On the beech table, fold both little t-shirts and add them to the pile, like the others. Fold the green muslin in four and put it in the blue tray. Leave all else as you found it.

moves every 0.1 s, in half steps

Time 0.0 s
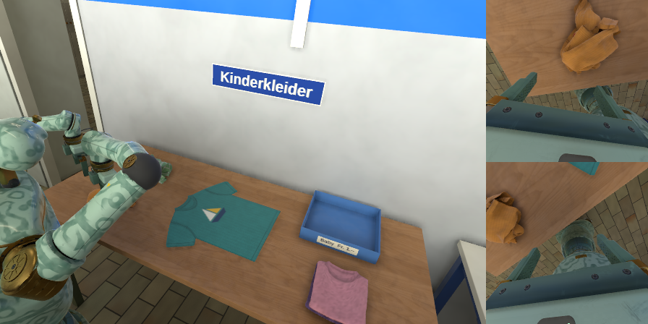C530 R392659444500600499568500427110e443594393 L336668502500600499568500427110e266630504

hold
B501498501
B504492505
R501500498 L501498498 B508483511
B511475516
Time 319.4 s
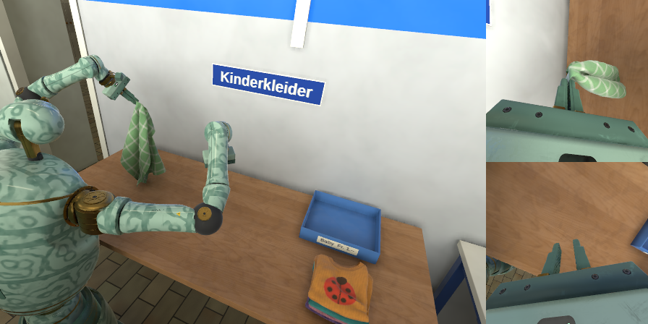C530 R485650475500597526596492528025e481634398 L388604547558573535456565439002e292598520

L535422456506502485500
L537426457506502485500
L538430456506504485500
L535434456507504486500
L535436456507504486500
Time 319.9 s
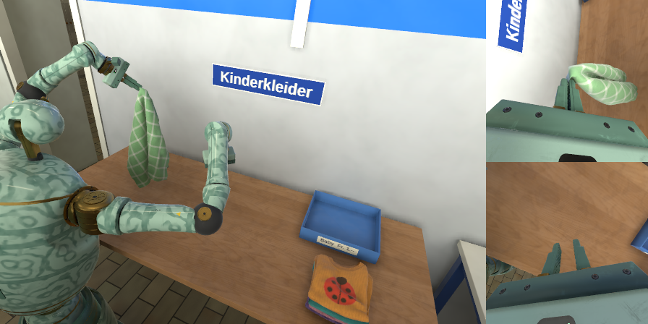C530 R485650475500597526596492528025e481634398 L398585536568563538463574444002e299590515

L536436455506504485500
L537438453505504486500
L537440453506506487500
L537442453506508487500
L537446453506508487500
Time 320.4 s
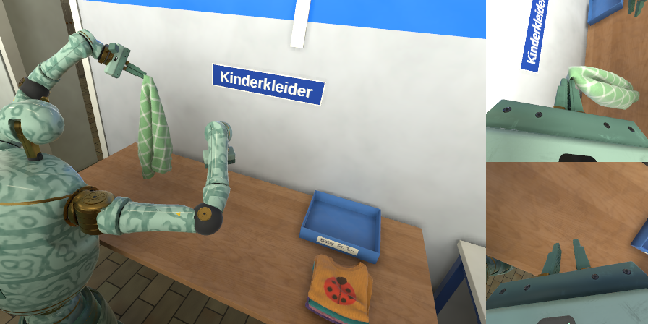C530 R485650475500597526596492528025e481634398 L408569523577553536469580449002e308584508

L539448451506508487500e529478469
L541450451506508487500
L541452448505508489500
L541456448507508490500
L541458448507510490500
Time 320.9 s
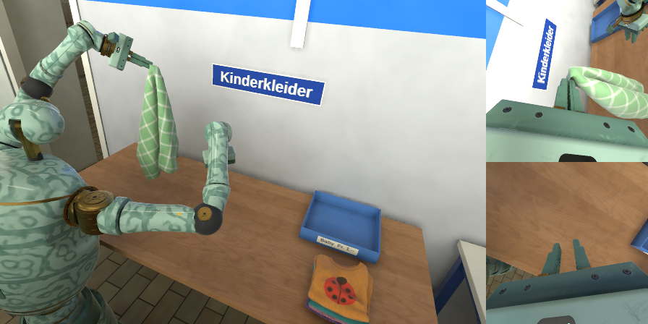C530 R485650475500597526596492528025e481634399 L420556510584543533473586456002e318579499

L537464453505510489500
L523478470
L507492490
hold
hold
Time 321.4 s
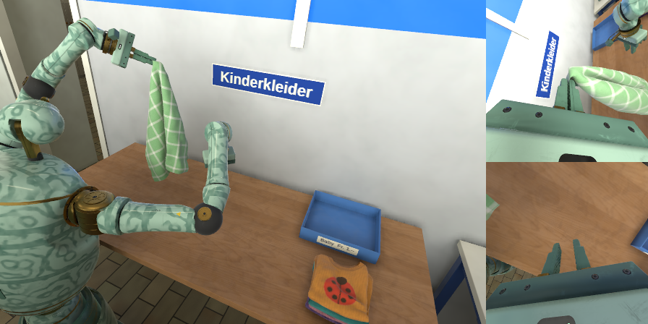C530 R485650475500597526596492528025e481634398 L424552505587539530475587459002e323578495

hold
hold
hold
hold
hold
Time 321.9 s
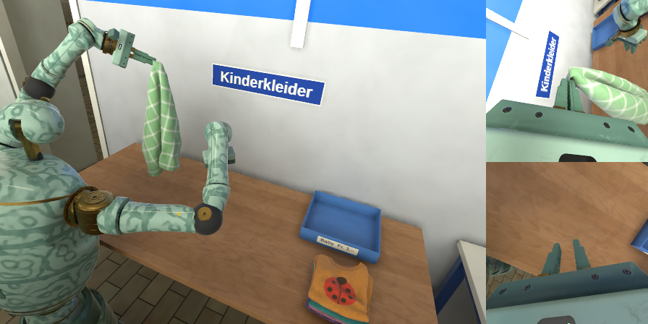C530 R485650475500597526596492528025e481634398 L424552505587539530475587459002e323578495

hold
hold
hold
hold
hold
